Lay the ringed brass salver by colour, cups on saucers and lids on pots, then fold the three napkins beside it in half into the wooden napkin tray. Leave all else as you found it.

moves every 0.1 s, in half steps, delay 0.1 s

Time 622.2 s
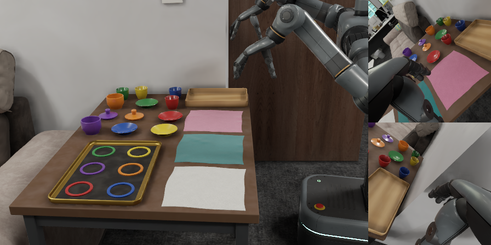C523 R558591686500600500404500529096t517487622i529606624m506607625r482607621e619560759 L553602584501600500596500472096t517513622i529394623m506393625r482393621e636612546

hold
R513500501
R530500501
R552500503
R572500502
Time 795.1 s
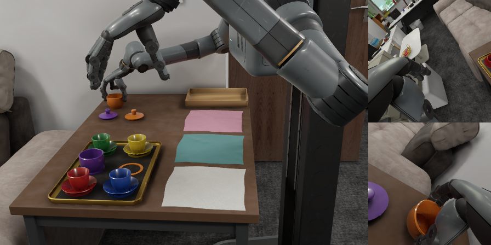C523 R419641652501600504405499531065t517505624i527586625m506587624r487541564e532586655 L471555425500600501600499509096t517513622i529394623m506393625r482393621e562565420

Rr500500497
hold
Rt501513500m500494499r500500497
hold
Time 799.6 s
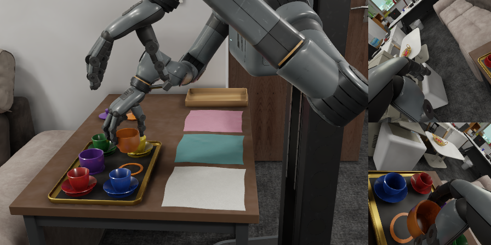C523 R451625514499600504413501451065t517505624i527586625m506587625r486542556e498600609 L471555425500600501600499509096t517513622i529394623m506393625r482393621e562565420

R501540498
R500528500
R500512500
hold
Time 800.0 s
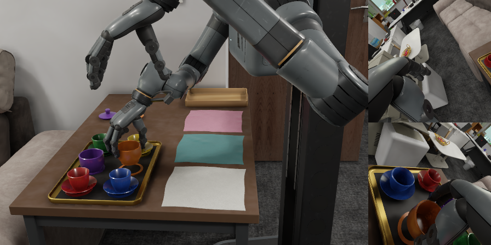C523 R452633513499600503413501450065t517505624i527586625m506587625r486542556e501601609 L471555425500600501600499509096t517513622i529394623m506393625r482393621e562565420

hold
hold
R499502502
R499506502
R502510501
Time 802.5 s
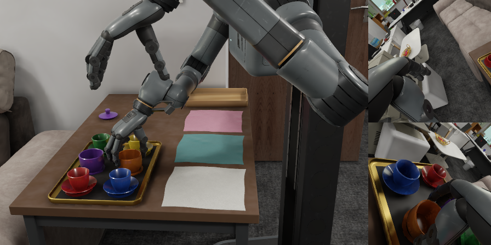C523 R452640513498600503413500450065t517505624i527586625m506587625r486542556e502602610 L470555425500600501600499509096t517513622i529394623m506393625r482393621e562565420

Rt499499500i500502500m500502500
Rt500499500i500503500m500503500
Rt500498500i500503500m500503500
Rt500493500i501508500m500508500r500499503
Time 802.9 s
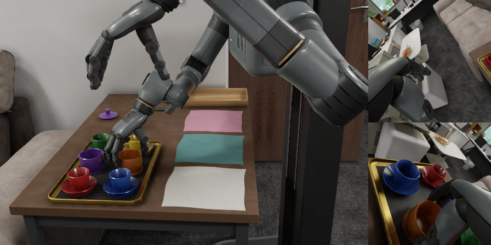C523 R452640513498600503413500450070t516503624i527589625m506589625r486542556e502602610 L471555425500600501600499509096t517513622i529394623m506393625r482393621e562565420

Rt500491500i501509500m500509500r500498506
Rt500494500r500497507
Rr500499506
Ri500501500r500500505
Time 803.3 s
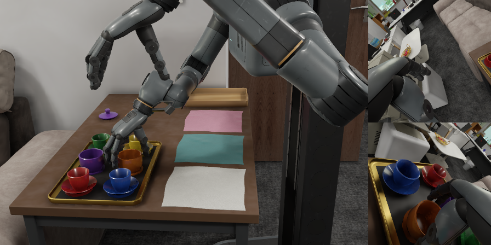C523 R452640513498600503413500450087t516494624i528598625m506598625r487540562e502602610 L471555425500600501600499509096t517513622i529394623m506393625r482393621e562565420

hold
hold
Rr500500501
R500496500
R500484500
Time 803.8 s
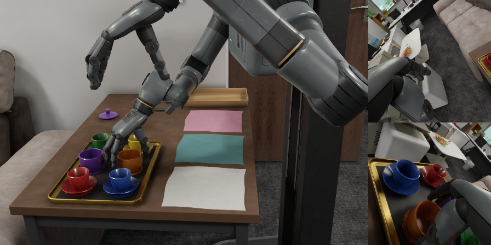C523 R452640513498600503413500450087t516495624i528598625m506598625r487540566e502602610 L471555425500600501600499509096t517513622i529394623m506393625r482393621e562565420

R499466504
R498444512500502500500
R491440529500506500500
R483462558498512499500
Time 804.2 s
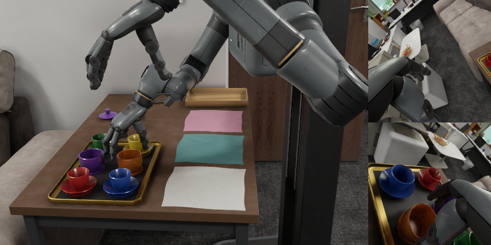C523 R451631515498600503413499451087t516495624i528598625m506598625r487540567e501601611 L471555425500600501600499509096t517513622i529394623m506393625r482393621e562565420

R476486581499518497500
R472498592498520499500e520494559
R470500596498520499500e523490562
R471500594498520499500e527490557
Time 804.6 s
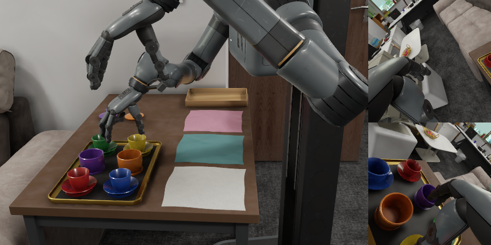C523 R446628530499600502408500462087t516495624i528598625m506598625r487540567e504600620 L471555425500600501600499509096t517513622i529394623m506393625r482393621e562565420

R472500592500520500500
R473502595500518500500
R473502595500518500500
R471502594498520499500
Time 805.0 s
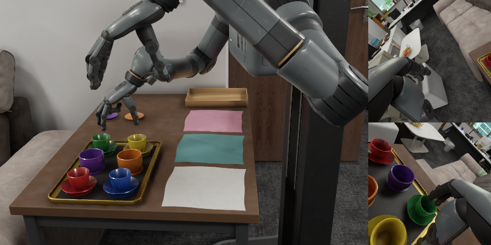C523 R440628551499600500403500476087t516495624i528598625m506598625r487540567e510598632 L471555425500600501600500509096t517513622i529394623m506393625r482393621e562565420

R471502594499520497500
R471502594501518498500e522478543
R472502592500514500500e522474545
R472502592500512500500
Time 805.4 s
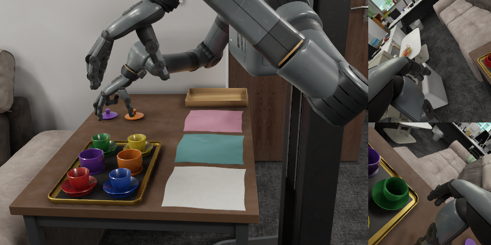C523 R434628571501600500401501490087t516495624i528598625m506598625r487540567e516594642 L471555425500600501600500509096t517513622i529394623m506393625r482393621e562565420

R471504594502510501500
R471504594502510501500
R472504592500510500500
R472504592500510500500
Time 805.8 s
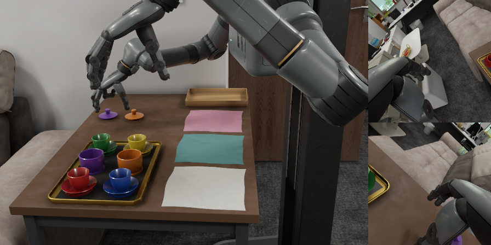C523 R427629592501600500400501498087t516495624i528598625m506598625r487540567e521589650 L471555425500600501600500509096t517513622i529394623m506393625r482393621e562565420

R471504594502512501500e512474524
R471504594502512501500e510474523
R473506588499510502500
R479510571499508502500
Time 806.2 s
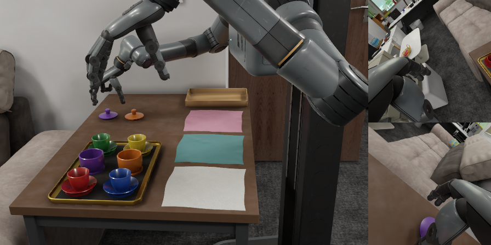C523 R420630613501600500400501507087t516495624i528598625m506598625r487540567e524584655 L471554425500600501600500509096t517513622i529394623m506393625r482393621e562565420

R485514552500506500500
R492524527
R497528507
R500518500502500501500
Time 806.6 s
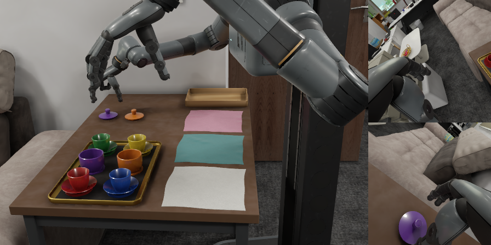C523 R417633624500600499401501511087t516495624i528598625m506598625r487540567e525583656 L471555425500600501600500509096t517513622i529394623m506393625r482393621e562565420

hold
hold
R501502498t501501500i500498500m500498500
R500506500t501507500i499493500m500493500
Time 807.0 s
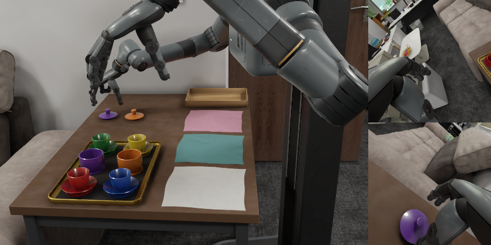C523 R417636624500600500401500511087t516495624i528598625m506598625r487540567e525583655 L471555425500600501600500509096t517513622i529394623m506393625r482393621e562565420

R500512500t500512500i499488500m500488500
R498516499t500511500i499489500m500488500
R498516499t500511500i499489500m500488500
R500516500t500511500i499489500m500488500
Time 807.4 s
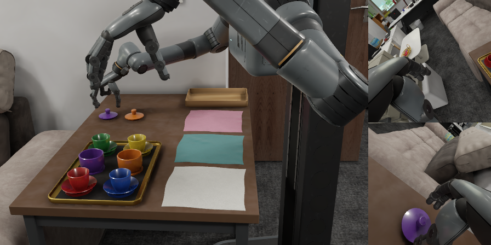C523 R416639624500600500401500511061t517507624i527585625m506585625r487540567e525585654 L471555425500600501600499509096t517513622i529394623m506393625r482393621e562565420

R500516500t500510500i499489500m500489500
R500516500t500509500i500495500m500495500
R498514499t500502500i500496500m500497500
R499512502t500502500
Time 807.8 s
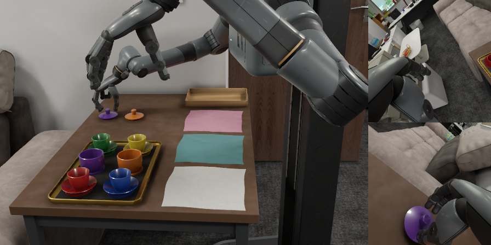C523 R416642624500600500401500511042t517517624i526576625m506575625r487540567e525586654 L471555425500600501600499509096t517513622i529394623m506393625r482393621e562565420

R499508502m500498500
R500506500t500506499i500496499m500496499r500500499
R500504500t500501500i500499500m500499500r500500501
Rt500501500i500501500r500500501
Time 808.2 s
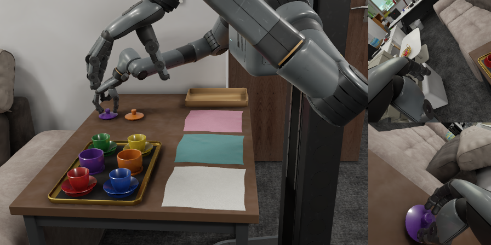C523 R416644624500600500401500511036t517520623i526572624m506572624r487540566e525586653 L471555425500600501600499509096t517513622i529394623m506393625r482393621e562565420

hold
Ri500501500m500501500
Rt500503500i500497500m500497500r500500499
Rt500505500i500495500m500495500
Rt500505500i500495500
Rt500505500i500495500m500495500
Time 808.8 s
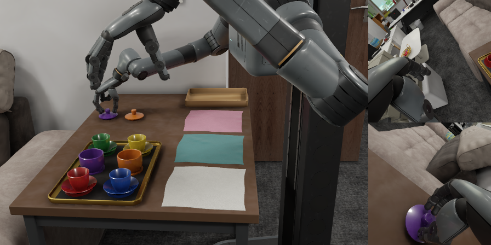C523 R416644624500600500401500511033t517522624i526571625m506571625r487540567e525587653 L471555425500600501600499509096t517513622i529394623m506393625r482393621e562565420

Rt500504500i500495500m500495500
Rt500504500i500495500m500495500
Rt500504500i500495500m500495500
Rt500504500i500495500m500495500
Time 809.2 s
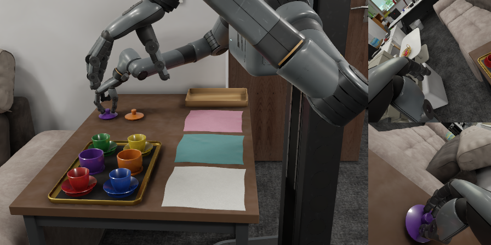C523 R416644624500600500401500511022t517527624i525565625m506565625r487540566e525587653 L471555425500600501600499509096t517513622i529394623m506393625r482393621e562565420

Rt500505500i499495500m500495500
Rt500505500i499494500m500495500
Rt500500499i500500499m500495500
Rt500500499i500500499m500497500
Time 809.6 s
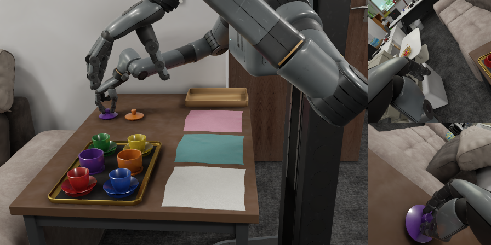C523 R416644624500600500401500511014t517530624i525561625m506559625r487540566e525587653 L471555425500600501600499509096t517513622i529394623m506393625r482393621e562565420

Rt501507499i500496499m500499499
Rt501512498i499493499m500498498r500500498
Rr500500497
hold
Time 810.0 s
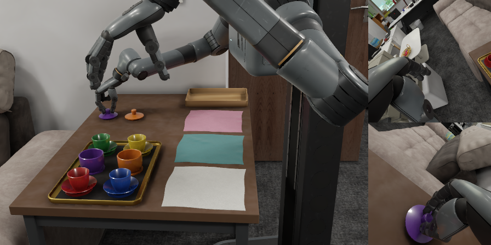C523 R416644624500600500401500511013t517530624i525561625m506558625r487540566e525587653 L471555425500600501600499509096t517513622i529394623m506393625r482393621e562565420

Rr500500497
Rr500500497
Rm500497499
Rt501510497r500500497
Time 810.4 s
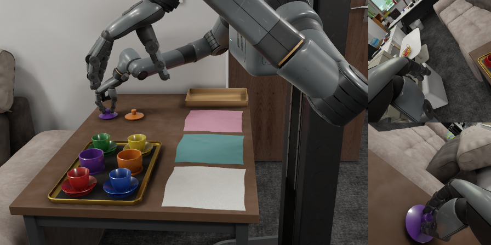C523 R416644624500600500401500511012t516531624i525561625m506558624r487540562e525587653 L471555425500600501600500509096t517513622i529394623m506393625r482393621e562565420

R500496500i499493498
R500490500r500501497
R500480500
R501470498t502510497i499492497r500501498
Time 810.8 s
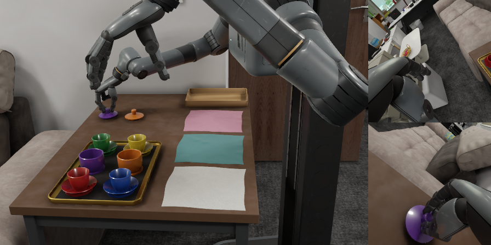C523 R416643624500600500401500511012t516531624i525561625m506558625r487541559e525586653 L470555425500600501600499509096t517513622i529394623m506393625r482393621e562565420

R501458487500498500500t502511497r500501499
R502448471500496500500t502512497m500496498r500501499
R505458448500492500500r500501499
R505474431500488500500r500501499
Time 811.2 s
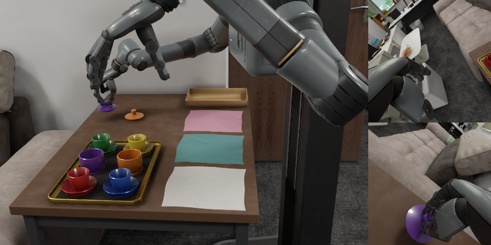C523 R417633620500600500400500509012t516531624i525561625m506558624r487542557e524584655 L471555425500600501600499509096t517513622i529394623m506393625r482393621e562565420

R504480422500486500500e476504489
R504482420500486500500e473506488
R504480420500486500500e472510483
R507480419500488500500e472510479
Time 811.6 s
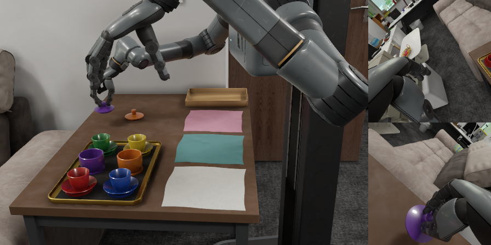C523 R418629603500600500400500498012t516531624i525561625m506558624r486543556e520585652 L471555425501600501600499509096t517513622i529394623m506393625r482393621e562565420

R506482421500488500500
R506482421500486500500
R504484420498486499500
R504488422498488499500
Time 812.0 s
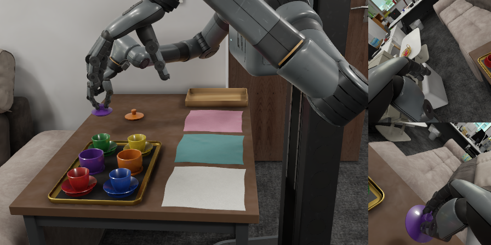C523 R419625585500600500401500488012t516531624i525561625m506558624r486543556e513588647 L471555425500600501600500509096t517513622i529394623m506393625r482393621e562565420

R504492420500486500500
R507494419500486500500
R505496419500486500500
R505498419500488500500
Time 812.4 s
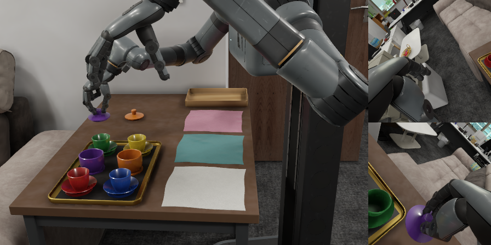C523 R420623568500600500402500478012t516531624i525561625m506558624r486543556e506590639 L471555425500600501600499509096t517513622i529394623m506393625r482393621e562565420

R505500419498488499500
R505500419498486499500
R505500419500486500500
R504500420500488500500e468500456
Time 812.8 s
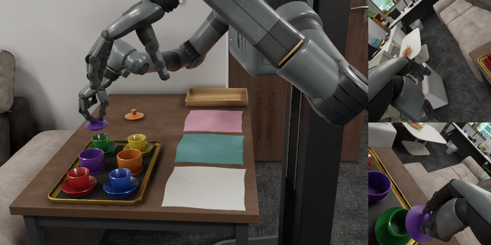C523 R421623550500600500405500469012t516531624i525561625m506558624r486543556e499593629 L470555425500600501600499509096t517513622i529394623m506393625r482393621e562565420

R505500419500488500500e468498456
R507498419499486502500
R507498419497486501500
R506498421498486499500
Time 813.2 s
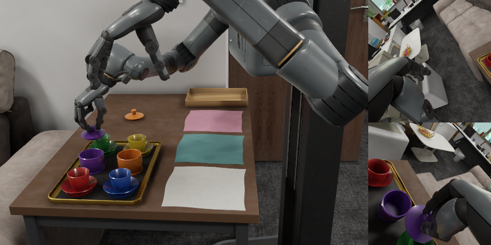C523 R423624530500600500409500458012t516531624i525561625m506558624r486543556e491592616 L470555425500600501600499509096t517513622i529394623m506393625r482393621e562565420

R505500429500488500500
R503502441500490500500
R502510467
R501518485i499491497m500497499
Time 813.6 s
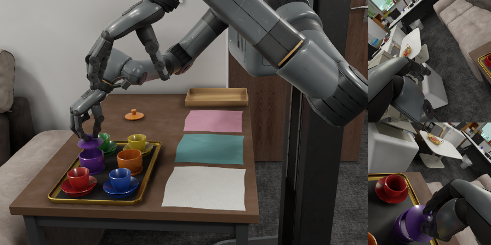C523 R424624517500600500412500452012t516531624i525561625m506558624r486543556e488592608 L471555425500600501600499509096t517513622i529394623m506393625r482393621e562565420

R501514498
hold
R500500500
hold
R500500500
R499502502
